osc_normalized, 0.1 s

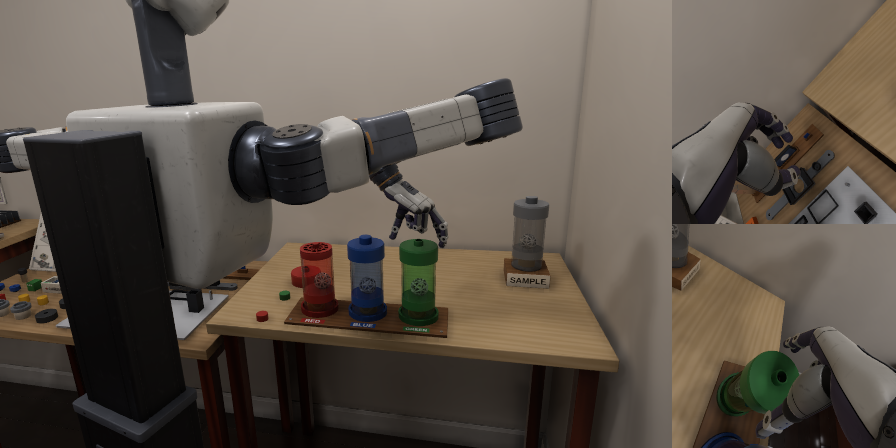R 472 -266 1029, 1 0 -100, 0 -100 0, 96, tips 15 -13 123, 23 106 124, 7 107 125, -10 41 64, -22 40 58. L 467 390 1094, 1 0 -100, -100 0 -1, 32, tips 15 -24 124, 24 -70 125, 6 -70 125, -10 -40 66, -22 -39 60. Base. Camera -494 -608 1391, 83 48 -30, 48 -87 -5

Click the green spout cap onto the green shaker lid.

[0.000, 0.001, 0.028, 0.000, 0.000, 0.000, -1.00, 0.000, 0.000, 0.000, 0.000, 0.000, 0.000, 0.000, 0.000, 0.000, 0.000, 0.000, 0.010, 0.006, 0.000, 0.007, 0.000, 0.000, 0.000, 0.000, 0.000, 0.000, 0.35, 0.000, 0.000, 0.000, 0.000, 0.000, 0.000, 0.000, 0.000, 0.000, 0.000, 0.000, 0.000, 0.000, 0.000, 0.000, 0.000, 0.000, 0.000]
